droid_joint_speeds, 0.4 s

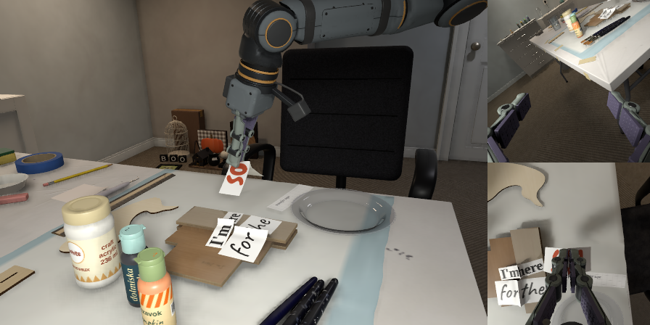R joints -2 54 85 37 -75 53, 450 -575 102, 16 -30 -94, -82 -57 4, 1. L joints 14 12 61 88 -70 54, 559 112 86, 37 -88 -30, -88 -22 -43, 106. Torso joints 756. Camera 665 -5 300, -35 -88 -33, -92 38 -4

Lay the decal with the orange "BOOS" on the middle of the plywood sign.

[0.63, -0.71, -0.37, -0.79, -0.19, -0.50, 1.00, -0.01, 0.00, 0.02, 0.00, 0.00, 0.00, 0.00, 0.000]
